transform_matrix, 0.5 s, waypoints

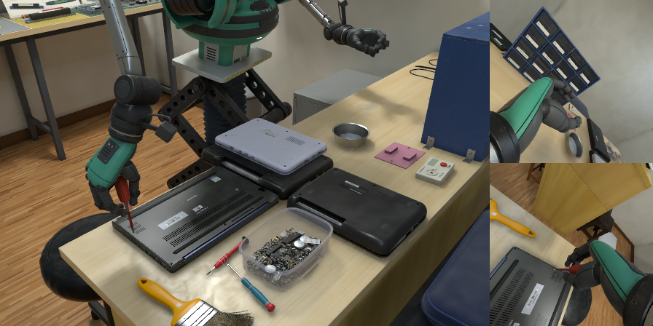R 203 -653 96, -4 24 -97, -27 -94 -22, 10, tips 16 33 124, 24 59 125, 6 56 125, -10 43 56, -22 42 51. L 363 211 207, 37 -93 -2, -93 -36 -3, 42, tips 15 -18 124, 23 -75 126, 6 -75 125, -10 -40 66, -21 -39 60. Base. Camera 765 -1092 584, -47 72 -51, 84 54 -2
right matrix: 0.962 -0.271 -0.039 0.203 -0.254 -0.937 0.238 -0.653 -0.101 -0.219 -0.970 0.096; gripper: 0.010; thumb: 0.016 0.033 0.124; index: 0.024 0.059 0.125; middle: 0.006 0.056 0.125; ring: -0.010 0.043 0.056; little: -0.022 0.042 0.051
left matrix: -0.022 -0.931 0.365 0.363 -0.031 -0.364 -0.931 0.211 0.999 -0.032 -0.021 0.207; gripper: 0.042; thumb: 0.015 -0.018 0.124; index: 0.023 -0.075 0.126; middle: 0.006 -0.075 0.125; ring: -0.010 -0.040 0.066; little: -0.021 -0.039 0.060
base: 0.000 0.000 0.000

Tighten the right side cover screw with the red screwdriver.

right matrix: 0.983 -0.175 -0.060 0.204 -0.158 -0.962 0.223 -0.652 -0.097 -0.210 -0.973 0.094; gripper: 0.001; thumb: 0.016 0.050 0.118; index: 0.022 0.049 0.122; middle: 0.006 0.052 0.123; ring: -0.010 0.044 0.056; little: -0.021 0.042 0.050
left thumb: 0.015 -0.018 0.125; ring: -0.010 -0.041 0.066
